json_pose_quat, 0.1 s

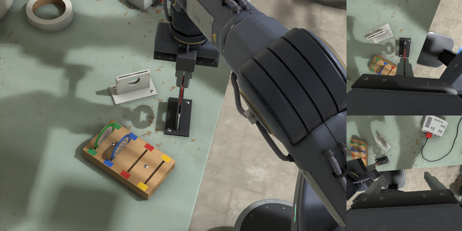R 442 -256 283, 0 0 -100, 0 -100 0, 110. L 438 -91 132, 0 0 -100, -99 -16 0, 1. Camera 349 499 884, 9 -56 -83, -96 -26 7
{"right": {"position": [0.442, -0.256, 0.283], "rotation": [0.001, -1.000, 0.000, 0.001], "gripper": 0.110}, "left": {"position": [0.438, -0.091, 0.132], "rotation": [0.001, -0.760, 0.650, 0.000], "gripper": 0.001}}

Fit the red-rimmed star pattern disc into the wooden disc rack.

{"right": {"position": [0.442, -0.255, 0.283], "rotation": [0.000, -1.000, 0.000, 0.001]}, "left": {"position": [0.440, -0.060, 0.146], "rotation": [0.001, -0.728, 0.686, 0.001], "gripper": 0.000}}
